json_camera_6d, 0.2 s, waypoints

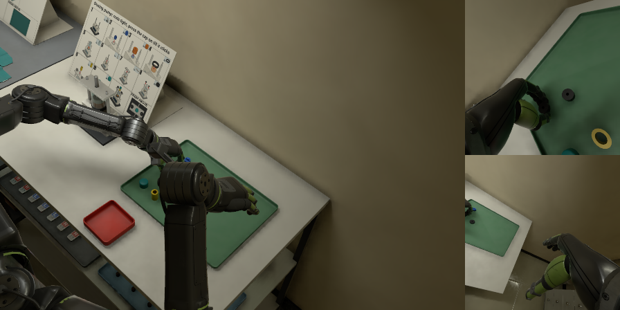R -27 121 961, -11 67 74, 76 -42 50, 96, tips 15 -12 123, 21 106 124, 4 106 125, -13 107 122, -28 104 102. L -200 45 1548, -11 67 73, -86 30 -41, 19, tips 15 -30 124, 24 -63 126, 6 -64 125, -10 -43 56, -22 -42 51. Base. Camera 2017, 11 -67 -74
{"right": {"position": [-0.027, 0.121, 0.961], "rotation": [-0.645, -0.613, 0.456, 0.755, -0.422, 0.501], "gripper": 0.096, "thumb": [0.015, -0.012, 0.123], "index": [0.021, 0.106, 0.124], "middle": [0.004, 0.106, 0.125], "ring": [-0.013, 0.107, 0.122], "little": [-0.028, 0.104, 0.102]}, "left": {"position": [-0.200, 0.045, 1.548], "rotation": [0.499, 0.676, -0.542, -0.859, 0.303, -0.412], "gripper": 0.019, "thumb": [0.015, -0.030, 0.124], "index": [0.024, -0.063, 0.126], "middle": [0.006, -0.064, 0.125], "ring": [-0.010, -0.043, 0.056], "little": [-0.022, -0.042, 0.051]}, "base": [0.000, 0.000, 0.000]}

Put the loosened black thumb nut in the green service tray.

{"right": {"position": [-0.028, 0.120, 0.961], "rotation": [-0.646, -0.612, 0.457, 0.755, -0.422, 0.502], "gripper": 0.096, "thumb": [0.015, -0.012, 0.123], "index": [0.021, 0.106, 0.124], "middle": [0.004, 0.106, 0.125], "ring": [-0.013, 0.107, 0.122], "little": [-0.028, 0.104, 0.102]}, "left": {"position": [-0.201, 0.051, 1.555], "rotation": [0.499, 0.676, -0.543, -0.860, 0.306, -0.409], "gripper": 0.004, "thumb": [0.017, -0.043, 0.120], "index": [0.022, -0.055, 0.123], "middle": [0.006, -0.058, 0.123], "ring": [-0.010, -0.043, 0.056], "little": [-0.021, -0.041, 0.052]}, "base": [0.000, 0.000, 0.000]}
